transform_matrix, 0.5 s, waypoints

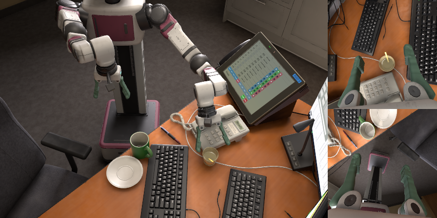R 525 47 317, 0 0 -100, 0 -100 0, 100. L 639 424 167, 58 21 -79, 24 -97 -8, 100. Camera 1286 256 1113, -66 -2 -75, -2 100 0
right matrix: 1.000 0.001 0.000 0.525 0.001 -1.000 0.000 0.047 0.000 0.000 -1.000 0.317; gripper: 0.100
left matrix: 0.780 0.240 0.578 0.639 0.143 -0.968 0.208 0.424 0.609 -0.079 -0.789 0.167; gripper: 0.100

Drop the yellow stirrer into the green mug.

left matrix: 0.780 0.240 0.578 0.648 0.144 -0.968 0.208 0.428 0.609 -0.079 -0.789 0.134; gripper: 0.060
